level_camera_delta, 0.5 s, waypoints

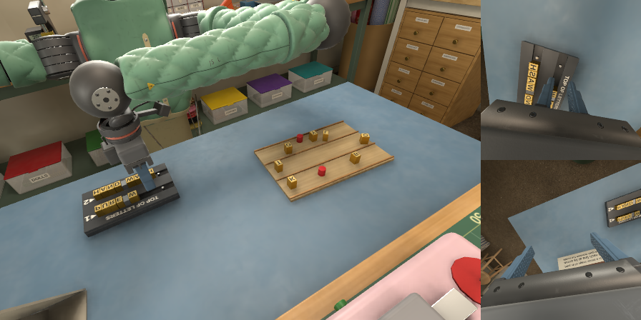R -592 169 295, 0 100 0, 93 0 36, 110. L -232 373 376, 1 100 1, 52 0 -85, 26. Camera 442, -6 66 75, 100 8 0

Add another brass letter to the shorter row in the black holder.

R500500500 L689498555500463500500
